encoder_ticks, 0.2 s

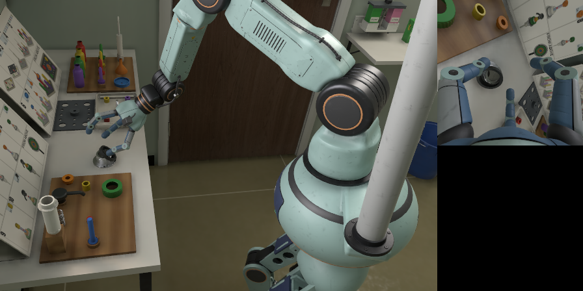R joints 23 56 99 108 45 -96, 597 -89 85, 65 43 -63, 74 -55 39, 78, tips 0 -47 147, 40 24 146, -40 24 147. Torso joints 292. Base. Camera 142 754 835, 10 -77 -63, -97 -21 10
2304,2685,3176,3279,2558,957,78,0,-47,147,40,24,146,-40,24,147,292,0,0,2048

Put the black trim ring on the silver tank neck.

2317,2704,3182,3315,2613,904,78,0,-47,147,41,24,146,-41,24,147,292,0,0,2048
